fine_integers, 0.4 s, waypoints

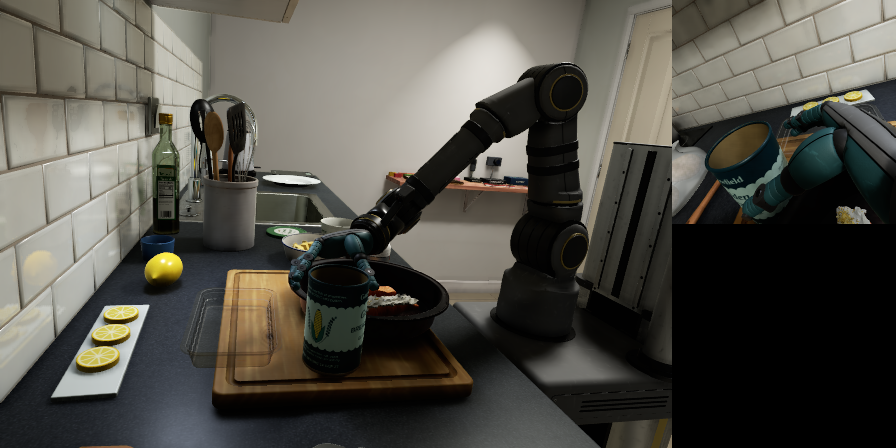R 484 144 110, 15 90 -40, 99 -16 0, 81, tips 13 -10 103, 18 89 104, 3 90 105. Base. Camera 604 654 314, -21 -95 -24, -98 20 9
48369,14395,11033,-16501,-14013,-10835,8060,1262,-1035,10330,1783,8899,10427,340,8963,10528,0,0,0

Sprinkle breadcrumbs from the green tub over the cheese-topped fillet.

48898,18153,9371,-16501,-13936,-10795,8060,1258,-1031,10331,1784,8896,10429,337,8961,10529,-9,-8,1
